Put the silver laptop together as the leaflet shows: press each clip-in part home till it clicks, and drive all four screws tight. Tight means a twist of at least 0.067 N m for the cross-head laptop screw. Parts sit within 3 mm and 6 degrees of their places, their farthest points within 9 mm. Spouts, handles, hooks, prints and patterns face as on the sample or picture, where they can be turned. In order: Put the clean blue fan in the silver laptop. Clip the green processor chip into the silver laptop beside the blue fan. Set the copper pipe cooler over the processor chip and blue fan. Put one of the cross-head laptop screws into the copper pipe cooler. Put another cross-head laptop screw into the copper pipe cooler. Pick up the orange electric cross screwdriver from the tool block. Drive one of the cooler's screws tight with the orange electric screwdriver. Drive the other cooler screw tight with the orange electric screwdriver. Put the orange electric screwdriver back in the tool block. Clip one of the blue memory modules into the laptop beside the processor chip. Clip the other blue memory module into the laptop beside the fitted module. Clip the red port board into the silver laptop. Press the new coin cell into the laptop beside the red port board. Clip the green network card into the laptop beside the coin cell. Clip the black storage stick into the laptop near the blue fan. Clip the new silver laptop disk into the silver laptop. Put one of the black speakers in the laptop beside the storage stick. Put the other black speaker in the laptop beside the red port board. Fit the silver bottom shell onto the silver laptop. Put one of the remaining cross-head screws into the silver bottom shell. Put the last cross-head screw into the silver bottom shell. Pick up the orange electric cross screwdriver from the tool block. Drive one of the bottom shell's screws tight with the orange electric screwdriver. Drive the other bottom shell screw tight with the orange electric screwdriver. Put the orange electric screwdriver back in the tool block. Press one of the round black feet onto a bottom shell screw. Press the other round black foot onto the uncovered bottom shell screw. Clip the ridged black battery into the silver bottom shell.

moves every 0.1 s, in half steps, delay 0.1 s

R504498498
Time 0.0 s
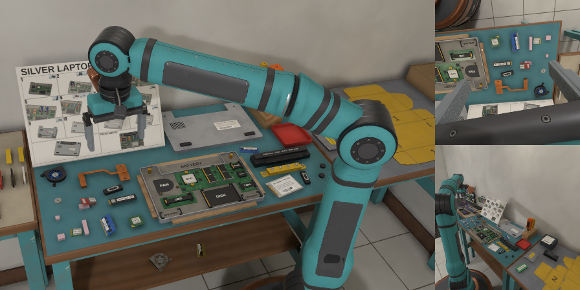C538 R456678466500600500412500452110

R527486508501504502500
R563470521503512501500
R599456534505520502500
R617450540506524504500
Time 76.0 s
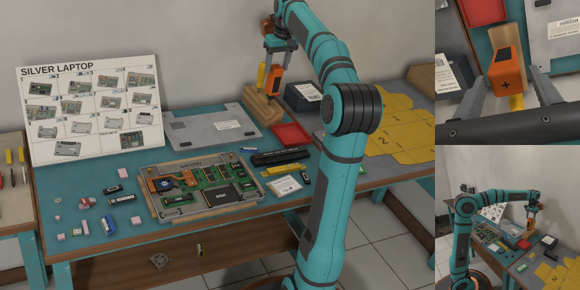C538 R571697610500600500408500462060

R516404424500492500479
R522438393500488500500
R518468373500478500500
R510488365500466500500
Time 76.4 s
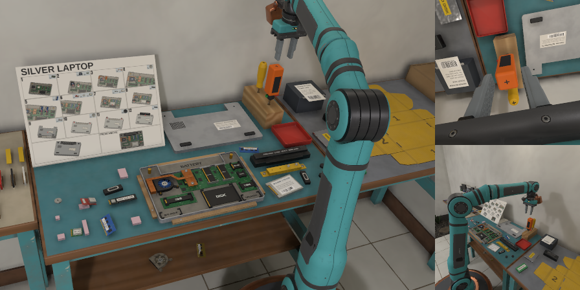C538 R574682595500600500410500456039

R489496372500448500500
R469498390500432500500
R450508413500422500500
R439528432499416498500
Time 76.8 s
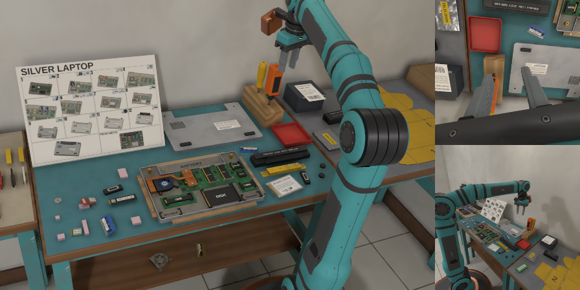C538 R572682578500600501427500432039

R438556446500420500500
R443588457498430501500
R453610466498442501500
R462624472498452501500
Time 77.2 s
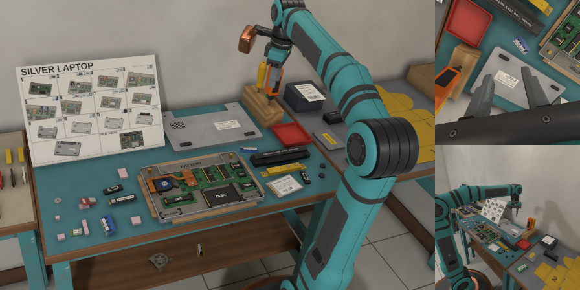C538 R561694568500600500467500405039

R468628476500460500500
R474628479501466502500
R474630480501470502500
R477632481501472502500
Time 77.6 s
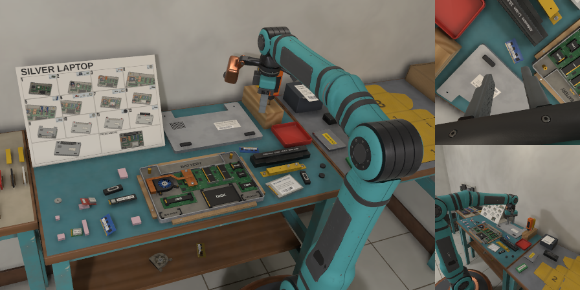C538 R556714565500600500487500401039

R480632483500474500500
R480632484500476500500
R486608487500482500500
R492566492
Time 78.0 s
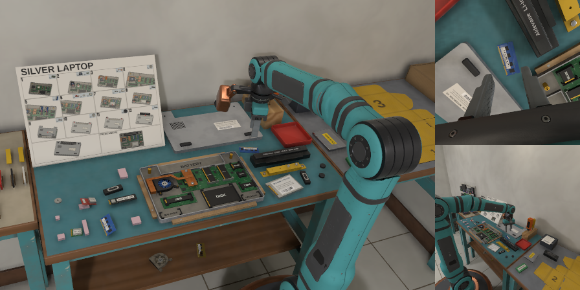C538 R553736563501600500502500400039

R498526494501496502500
R499502498
hold
hold
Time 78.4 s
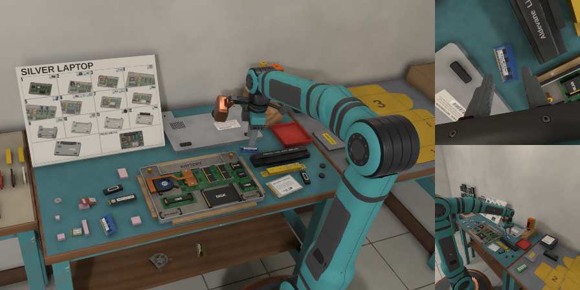C538 R552742562500600500505500400039

hold
hold
R502498499
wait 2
R502518499
R501536497
R499554498
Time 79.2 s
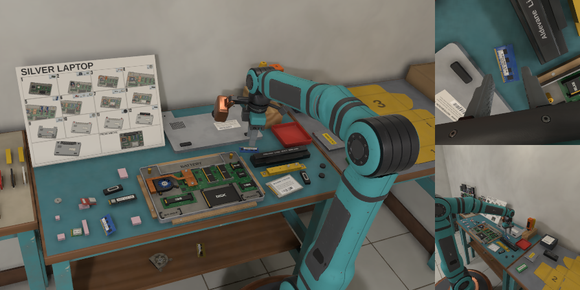C538 R552745562500600500505500400039

R499554498500502500500
R499540498
R501524497
hold
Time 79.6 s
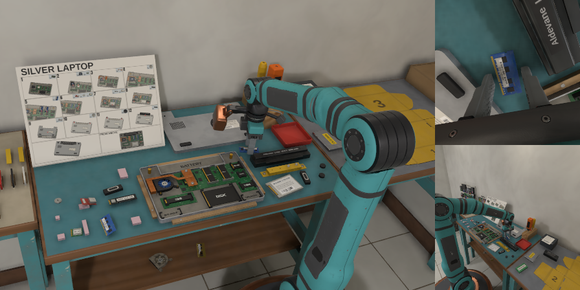C538 R552752562500600500504500400039

R502502499500500500475
R500498500
hold
hold
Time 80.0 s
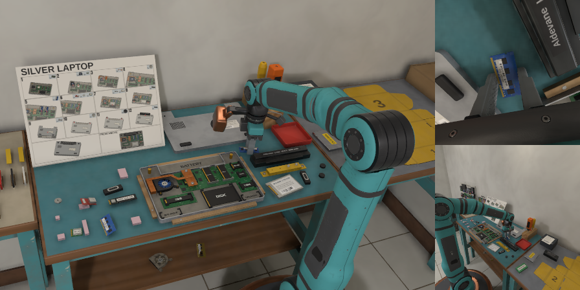C538 R552753562500600500504500400029

R501492497
R501462497
R498432494500496500500
R483428479500474500500
R466450460500448500500
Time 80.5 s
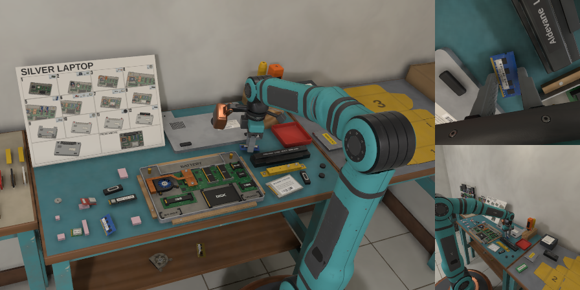C538 R552746562500600500505500400029

R453474446500428500500
R451486440500420500500
R448488439500420500500
R448490439500420500500
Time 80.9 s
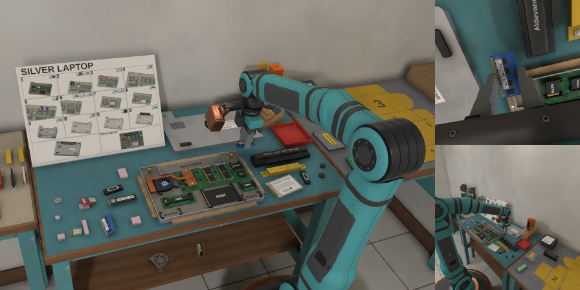C538 R544742554500600500544500410029

R448492439498420501500
R450494439498420501500
R450496439498420501500
R448498439498420501500
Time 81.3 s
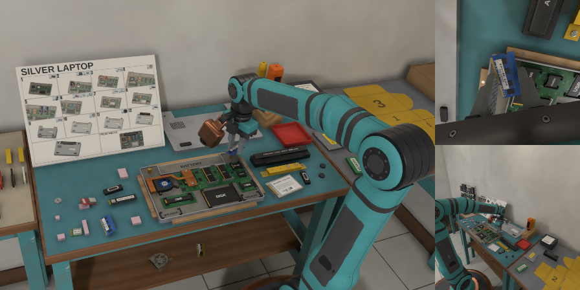C538 R536741544501600500580500440029

R448500439498418501500
R448502439498418501500
R450506439501420502500
R450510439501420502500
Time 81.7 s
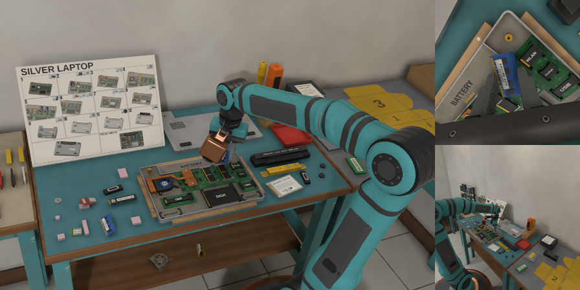C538 R528741535501600500597499478029

R448516439500420500500
R452520442498424501500
R465516458498446501500
hold
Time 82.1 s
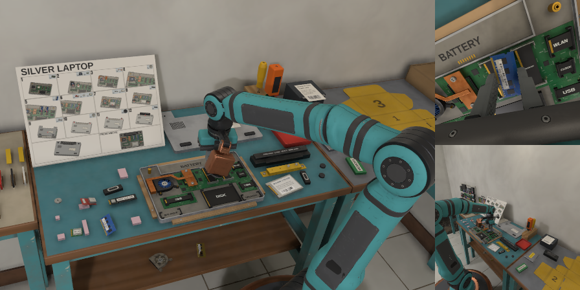C538 R519743525501600501597499524029

hold
R499498498500498500500
hold
hold
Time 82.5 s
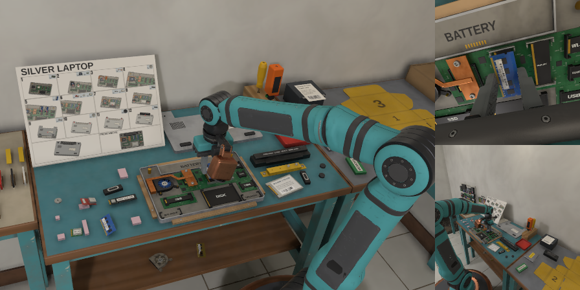C538 R517745523500600500593500536029

R502508499
R501518497
R501524497
R501520497
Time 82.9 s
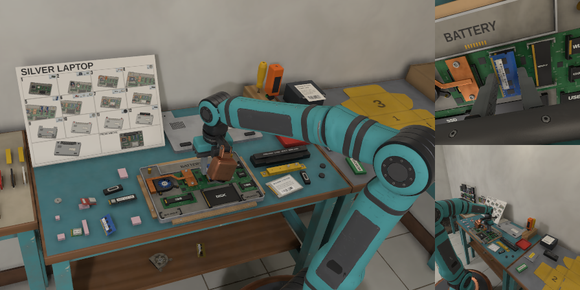C538 R517746523500600500593500536029

R502522499
R502524499
R502526499
R502524499
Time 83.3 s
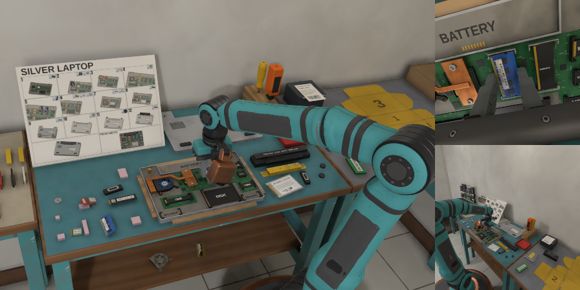C538 R517748522500600500593500536029

R502512499
R502500499
R501496497
hold
hold
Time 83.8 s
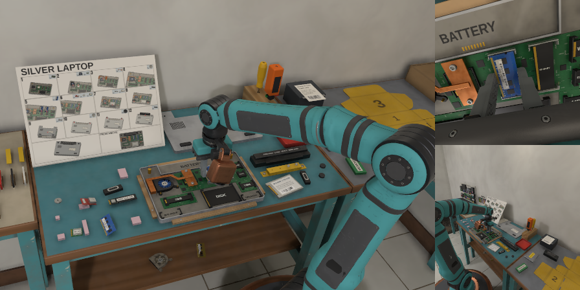C538 R517748522500600500593500536029

hold
hold
R502500499
R502502499500500500510
R502502499500500500506
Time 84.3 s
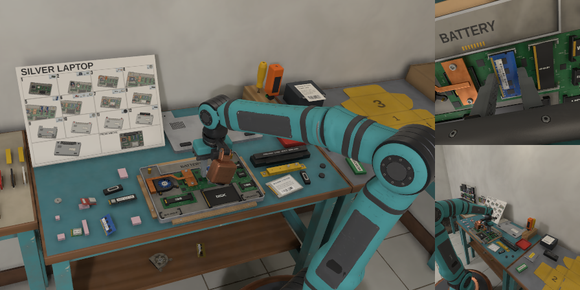C538 R517748522500600500593500536030

hold
hold
hold
R501486497
R501476497
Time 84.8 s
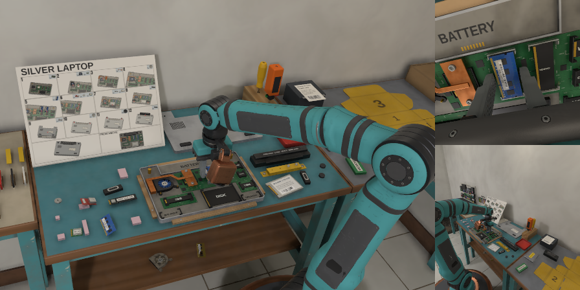C538 R517748522500600500593500536035

hold
hold
R500498500
R500500500500500500465
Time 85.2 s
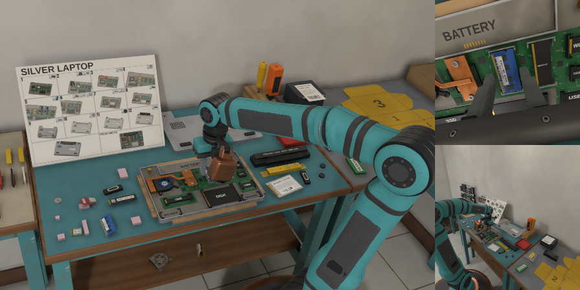C538 R517746522500600500593500536035

hold
hold
hold
hold
